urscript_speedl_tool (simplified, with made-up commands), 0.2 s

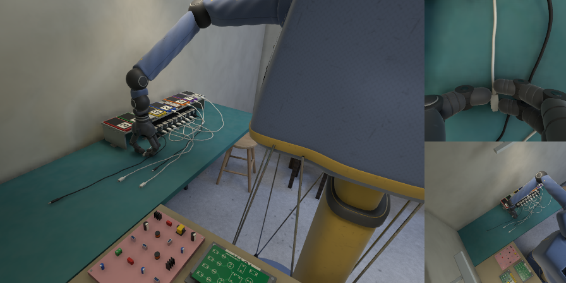R -288 627 959, 0 100 0, 97 0 -25, 5, tips 0 -17 158, 15 6 159, -15 15 159. Base. Camera 629, 3 49 87, 100 -5 0

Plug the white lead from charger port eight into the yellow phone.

speedl(in_tool([0.002, 0.000, -0.004, 0.00, 0.00, 0.00]), a=5)
rq_move(255)
set_thumb([0.000, 0.026, -0.017])
set_index([0.000, -0.021, -0.010])
set_middle([0.000, -0.020, -0.010])
set_base([0.000, 0.000, 0.00])
